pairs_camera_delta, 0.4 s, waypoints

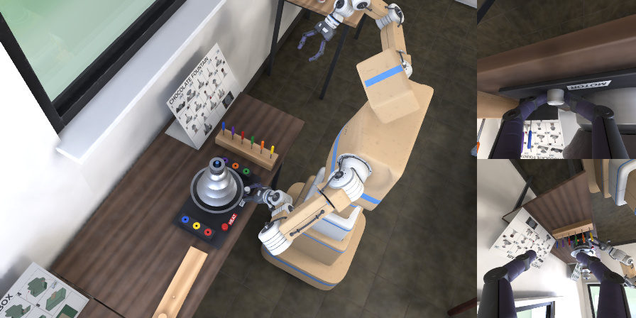R 294 -464 1755, -58 66 47, 52 75 -41, 65, tips 0 -41 146, 0 40 147. L 41 140 1796, -55 -10 83, -69 61 -39, 19, tips 0 17 144, 0 -19 145. Base. Camera 1647, 5 -50 -87

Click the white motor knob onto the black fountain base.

R: position x=-1 y=+0 z=+0 grip=+1 thumb thumb_x=+0 thumb_y=+0 thumb_z=+0 index index_x=+0 index_y=+0 index_z=+0 | L: position x=+2 y=+1 z=+0 rotation rx=-0.9 ry=+0.6 rz=-0.3 grip=+1 thumb thumb_x=+0 thumb_y=+3 thumb_z=+0 index index_x=+0 index_y=-2 index_z=+0 | base forward=+0 left=+0 turn_left=+0.0
